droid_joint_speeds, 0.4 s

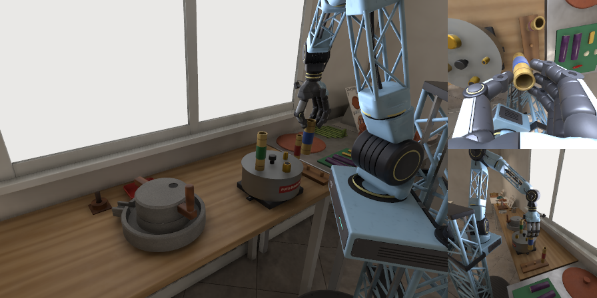R joints -33 21 -104 133 19 52 59, 241 -359 275, -8 -6 -100, -79 -61 9, 36, tips 0 -28 175, 30 22 177, 0 31 179, -30 22 177. Torso joints 524. Camera 361 797 657, 19 -89 -42, -98 -21 2

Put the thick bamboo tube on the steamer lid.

[-0.50, 0.37, -0.52, -0.03, 0.20, 0.42, -0.11, 0.86, 0.000, 0.000, 0.000, 0.000, 0.000, 0.000, 0.000, 0.000, 0.000, 0.000, 0.000, 0.000, -0.003]
